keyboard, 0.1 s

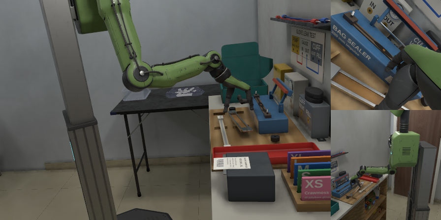R 247 382 1079, 0 100 -7, 100 0 0, 63, tips 15 -11 123, 18 92 127, 6 43 78, -10 40 66. Base. Camera 1317, -4 31 95, 99 12 0

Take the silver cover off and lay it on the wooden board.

> z9 index 0 3 -2
